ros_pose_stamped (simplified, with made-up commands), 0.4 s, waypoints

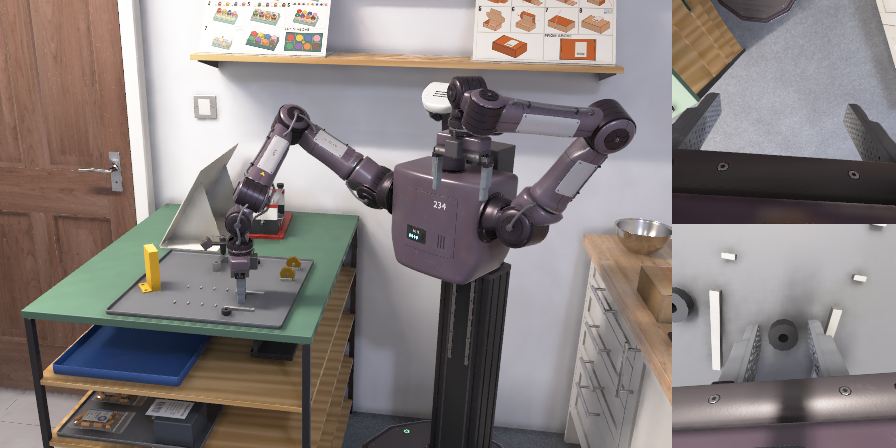R 460 -358 21, 0 0 -100, -65 -76 0, 41. L 259 165 384, 0 0 -100, 0 100 0, 110. Base. Camera 1447 940 779, -68 -66 -33, -70 72 2
right_pose: {position: {x: 0.4604, y: -0.3575, z: 0.0206}, orientation: {x: 0.938, y: -0.346, z: 0.000, w: 0.002}}
right_gripper: {position: 0.0412}
left_pose: {position: {x: 0.2589, y: 0.1648, z: 0.3841}, orientation: {x: 0.000, y: -1.000, z: 0.000, w: 0.001}}
left_gripper: {position: 0.1100}
base: {forward: 0.0000, left: 0.0000, turn_left: 0.000}

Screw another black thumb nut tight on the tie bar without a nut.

right_pose: {position: {x: 0.4606, y: -0.3575, z: 0.0196}, orientation: {x: 0.938, y: -0.346, z: 0.000, w: 0.002}}
right_gripper: {position: 0.0012}
left_pose: {position: {x: 0.2590, y: 0.1648, z: 0.3841}, orientation: {x: 0.000, y: -1.000, z: 0.000, w: 0.001}}
